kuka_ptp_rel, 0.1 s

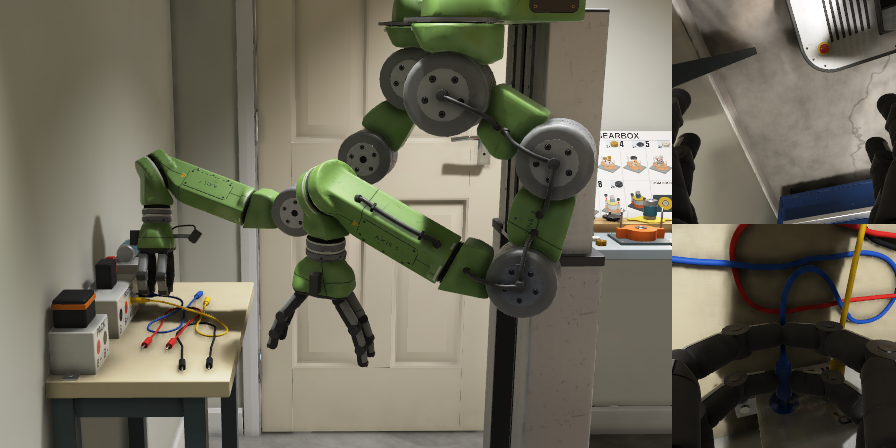R joints 15 30 9 69 138 144 24, 580 -274 34, 0 24 -97, 3 97 24, 0, tips 19 -6 132, 18 5 132, -18 11 130, -18 -12 131. L joints -21 -60 60 117 125 147 122, 256 113 76, 4 -9 -100, -93 35 -7, 126, tips 18 74 147, 18 -74 147, -18 -74 147, -18 74 147. Torso joints 669. Base. Camera 281 1348 550, -4 -97 -22, -100 4 1

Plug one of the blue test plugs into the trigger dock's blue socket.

R: PTP_REL {A1 -0.20, A2 1.42, A3 -0.81, A4 -1.34, A5 1.03, A6 -1.47, A7 1.10}
R: GRIP(0.3)
L: PTP_REL {A1 0.05, A2 0.02, A3 0.04, A4 -0.07, A5 0.00, A6 0.02, A7 -0.05}
